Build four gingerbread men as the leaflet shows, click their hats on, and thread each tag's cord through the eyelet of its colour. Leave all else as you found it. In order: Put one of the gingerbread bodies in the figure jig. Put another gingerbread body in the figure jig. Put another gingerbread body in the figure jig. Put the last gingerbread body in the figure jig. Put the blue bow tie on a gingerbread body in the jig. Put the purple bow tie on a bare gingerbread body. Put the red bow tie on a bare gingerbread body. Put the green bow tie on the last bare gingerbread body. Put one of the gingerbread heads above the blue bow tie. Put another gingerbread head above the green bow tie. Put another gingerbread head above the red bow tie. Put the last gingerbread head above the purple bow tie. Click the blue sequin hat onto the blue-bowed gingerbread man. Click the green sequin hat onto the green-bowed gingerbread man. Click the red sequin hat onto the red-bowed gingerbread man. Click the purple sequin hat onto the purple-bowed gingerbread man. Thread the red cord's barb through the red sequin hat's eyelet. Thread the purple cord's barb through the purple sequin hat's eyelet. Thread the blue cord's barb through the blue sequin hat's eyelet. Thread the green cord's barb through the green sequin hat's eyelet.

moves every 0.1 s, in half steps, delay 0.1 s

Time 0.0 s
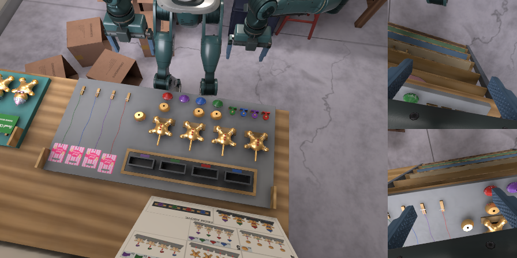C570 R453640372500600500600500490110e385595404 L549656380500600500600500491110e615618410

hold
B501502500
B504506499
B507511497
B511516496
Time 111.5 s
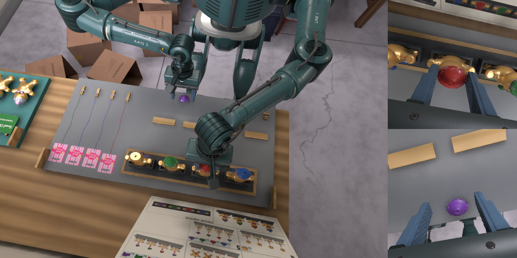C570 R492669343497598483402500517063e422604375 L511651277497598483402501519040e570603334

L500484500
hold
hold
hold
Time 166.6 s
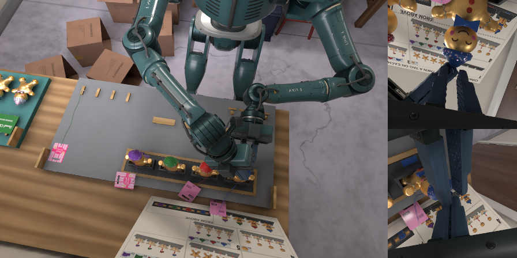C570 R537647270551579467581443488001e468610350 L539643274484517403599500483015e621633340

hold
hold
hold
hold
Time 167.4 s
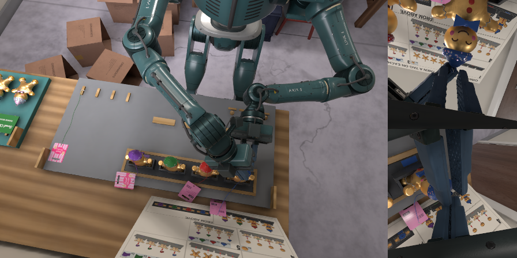C570 R537647270551579467581443488001e468610350 L539643274484518403599500483015e621633340

hold
hold
L500500500500500500485
hold
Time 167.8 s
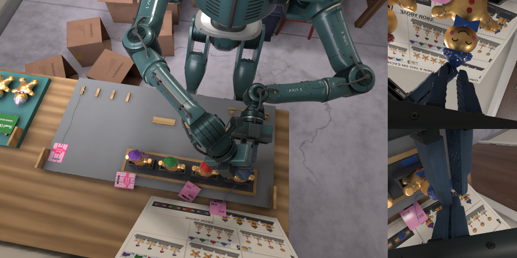C570 R537647270551579467581443488001e468610350 L539643274484518403599500483015e621633340

hold
hold
hold
hold
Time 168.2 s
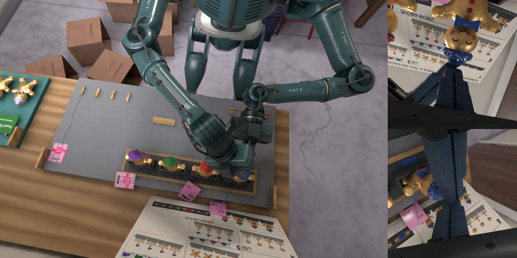C570 R537647270551579467581443488001e468610350 L538643274483517403599500483001e621633340

hold
hold
hold
hold
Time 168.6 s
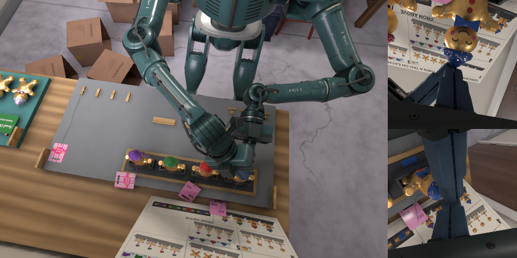C570 R537647270551579467581443488001e468610350 L538643274483517403599500483001e621633340

R499500502502500501512
hold
R500500500
hold
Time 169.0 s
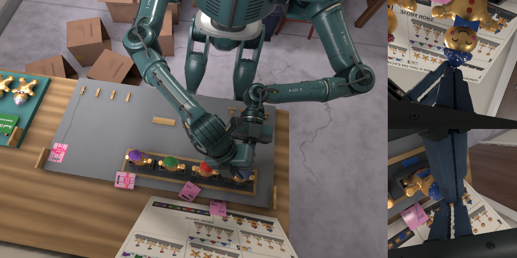C570 R537647270551580467581443487011e468610350 L539643274484518403599500483001e621633340

hold
hold
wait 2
R499498497
R500488491 L500500504
